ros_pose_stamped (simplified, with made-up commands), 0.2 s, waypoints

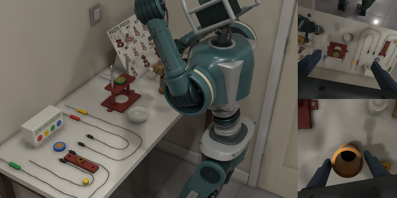R 398 -247 919, 26 3 -96, 18 -98 2, 72. L 352 -7 1386, 0 0 -100, 0 100 0, 110. Base. Camera -448 1280 2021, 43 -70 -57, -85 -52 0
right_pose: {position: {x: 0.3976, y: -0.2470, z: 0.9186}, orientation: {x: -0.987, y: -0.092, z: -0.133, w: 0.004}}
right_gripper: {position: 0.0721}
left_pose: {position: {x: 0.3524, y: -0.0066, z: 1.3863}, orientation: {x: 0.000, y: -1.000, z: 0.000, w: 0.000}}
left_gripper: {position: 0.1100}
base: {forward: 0.0000, left: 0.0000, turn_left: 0.000}

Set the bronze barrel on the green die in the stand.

right_pose: {position: {x: 0.3977, y: -0.2471, z: 0.9185}, orientation: {x: -0.987, y: -0.092, z: -0.134, w: 0.004}}
right_gripper: {position: 0.0461}
